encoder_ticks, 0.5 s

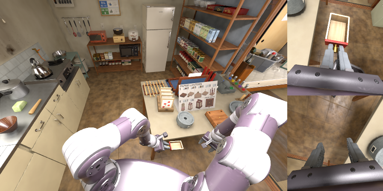R joints 30 43 7 122 1 8 11, 347 -352 925, 2 -1 -100, 67 75 0, 59. L joints -33 10 86 77 133 40 8, 309 -101 900, 18 -68 -71, -97 -26 0, 14. Torso joints 794. Base. Camera 22 14 1672, 69 13 -71, 18 -98 0
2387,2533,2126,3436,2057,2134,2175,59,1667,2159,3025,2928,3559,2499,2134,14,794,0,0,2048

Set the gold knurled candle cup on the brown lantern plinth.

2387,2533,2126,3435,2059,2134,2173,59,1667,2160,3025,2927,3559,2499,2134,0,794,6,-129,2131
